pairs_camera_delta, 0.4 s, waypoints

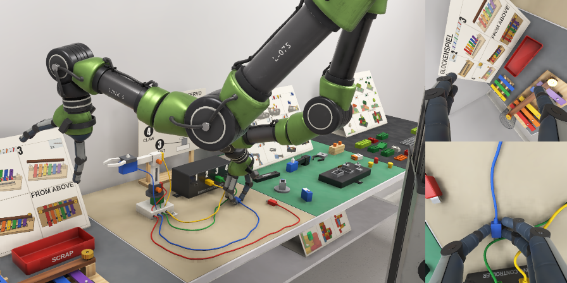R 83 185 1621, -8 93 35, -78 16 -60, 16, tips 0 -17 146, 12 18 147, -12 15 148. L -365 33 1119, -56 67 48, 76 65 -1, 126, tips 0 75 145, 12 -74 147, -12 -74 147. Base. Camera 706, 5 -95 -32

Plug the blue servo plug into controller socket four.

R: position x=+7 y=+1 z=-7 rotation rx=+0.1 ry=+0.0 rz=-0.1 grip=-16 thumb thumb_x=+0 thumb_y=+16 thumb_z=-7 index index_x=+0 index_y=-13 index_z=-5 middle middle_x=+0 middle_y=-14 middle_z=-6 | L: position x=+0 y=+0 z=+1 | base forward=+0 left=+0 turn_left=+0.0
